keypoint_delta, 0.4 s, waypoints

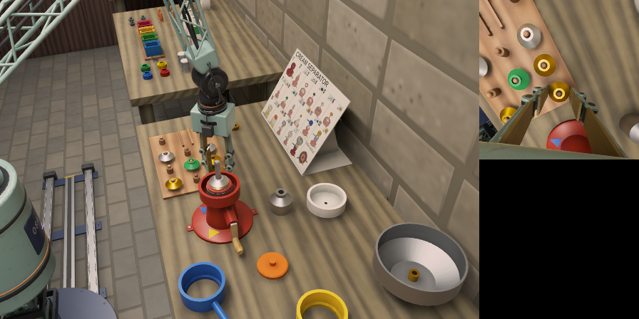R -112 936 1129, 0 100 0, 95 0 -32, 56. Camera 974, -3 62 78, 100 4 0

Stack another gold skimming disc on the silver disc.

R503354472504501499495501502
